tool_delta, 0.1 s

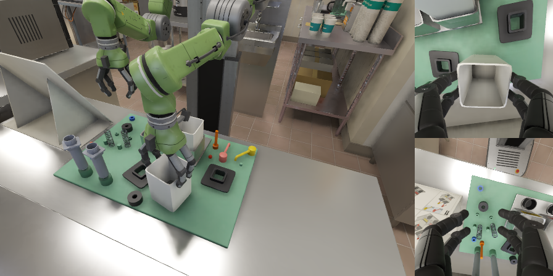R -292 358 670, 0 100 0, 99 0 -12, 53, tips 18 -34 147, 18 34 147, -18 34 147, -18 -34 146. L -83 406 356, 0 100 0, 84 0 -55, 83, tips 18 50 147, 18 -49 146, -18 -49 146, -18 49 146. Base. Camera 1353, 3 64 77, 100 -4 0

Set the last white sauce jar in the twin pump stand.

R500500500500500500501t500501500m500499499r500500500 L500498491500500501484t500483499i500527497m500528497r500472497 B500500500
